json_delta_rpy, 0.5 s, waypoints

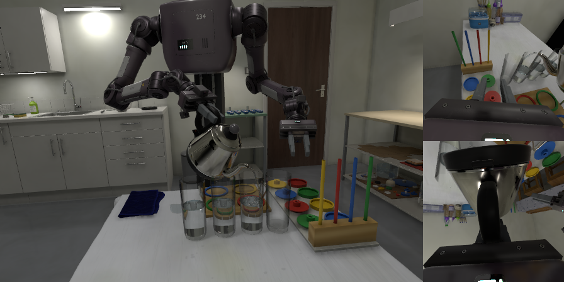R 422 138 301, 50 70 -51, -82 58 0, 18. L 355 376 187, 84 1 -55, 1 -100 0, 30. Base. Camera 1125 280 395, -95 -22 -22, -21 98 -4

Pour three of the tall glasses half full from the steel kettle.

{"right": {"position": {"x": -12.0, "y": -17.1, "z": -14.0}, "rotation": {"roll": 6.4, "pitch": -4.4, "yaw": -0.3}, "grip": 0.00}, "left": {"position": {"x": -0.4, "y": -0.3, "z": 0.3}}, "base": {"forward": -0.1, "left": 0.1, "turn_left": 0.0}}
